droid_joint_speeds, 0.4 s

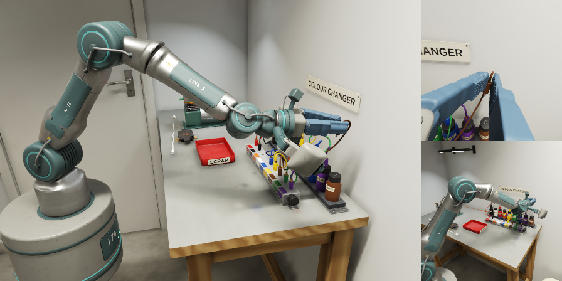R joints 12 32 92 -42 -33 -134, 845 -81 232, 98 16 -13, 13 -97 -21, 8. Torso joints 36. Base. Camera 577 -801 506, -7 92 -39, 100 6 -4

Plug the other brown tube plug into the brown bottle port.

[0.18, 0.48, -0.18, -0.43, -0.79, -0.39, 1.00, 0.000, 0.000, 0.000, 0.000]
